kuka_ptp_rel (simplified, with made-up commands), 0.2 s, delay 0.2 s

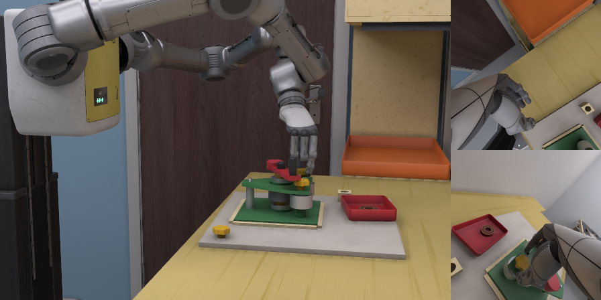R joints 113 9 -120 69 -73 83 -38, 598 39 113, 1 -2 -100, 32 -95 2, 29, tips 13 19 134, 17 82 135, 7 47 80, -11 44 71. L joints 44 71 -30 124 93 -99 148, 548 289 188, 0 -71 -71, 0 -71 71, 30, tips 15 -27 135, 26 -74 136, 7 -74 135, -11 -43 71. Torso joints 744. Base. Camera 675 -1395 411, -18 97 -18, 98 18 0

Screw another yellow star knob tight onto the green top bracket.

R: PTP_REL {A1 1.69, A2 4.55, A3 -0.98, A4 9.57, A5 -13.57, A6 -13.37, A7 -9.78}
R: GRIP(28.7)
L: PTP_REL {A1 -0.16, A2 -0.04, A3 -0.06, A4 -0.05, A5 -0.17, A6 0.12, A7 -0.11}
SET_torso({t1 1.4})
